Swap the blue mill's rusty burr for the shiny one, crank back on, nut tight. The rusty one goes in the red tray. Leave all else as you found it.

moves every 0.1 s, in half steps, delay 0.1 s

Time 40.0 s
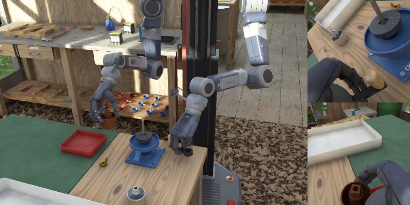C528 R448645495532577445413500450050t515514625i524579625m506579625r490543556l478541551e491639597 L515670477500600500565500576010t515467624i524442626m507441625r490457556l478458551e600630536

R406554535502544501500
R408552534500542500500
R422542529499536502500
R445528521499526502500
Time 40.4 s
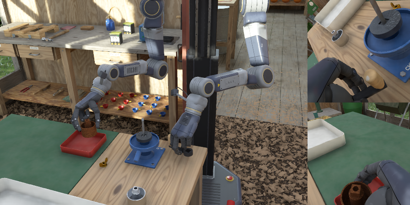C528 R427658502513577438402501480050t515514625i524579625m506579625r490543556l478541551e496639597 L515670477500600500565500576010t515467624i524442626m507441625r490457556l478458551e600630536

R470514513499516502500
R490502506 Lt504482495i498512496m499509496
R501496502
R503494503500500500500
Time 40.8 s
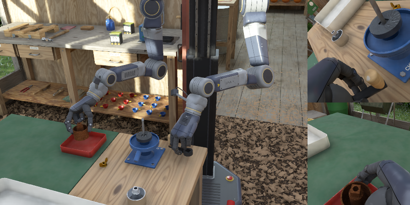C528 R420662504506577437401500490050t515514625i524579625m506579625r490543556l478541551e495639597 L515670477500600500565500576010t516468625i524442626m506442625r490457556l478458551e600630536

hold
R503506503
R506524502504500501500 Lt502481493m499507496
R508536502
